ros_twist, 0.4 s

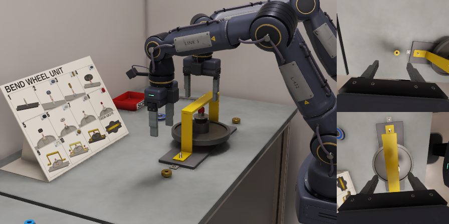R 517 3 1032, 0 0 -100, -100 0 0, 84. L 512 284 1021, 0 0 -100, 1 -100 0, 80. Base. Camera -116 1463 1527, 43 -84 -33, -89 -46 -1

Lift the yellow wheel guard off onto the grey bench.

right_twist: {linear: {x: 0.000, y: 0.003, z: -0.035}, angular: {x: 0.00, y: 0.00, z: 0.00}}
right_gripper: {position: 0.070}
left_twist: {linear: {x: 0.000, y: 0.000, z: 0.000}, angular: {x: 0.00, y: 0.00, z: 0.00}}
left_gripper: {position: 0.080}
cmd_vel: {linear: {x: 0.000, y: 0.000}, angular: {z: 0.000}}
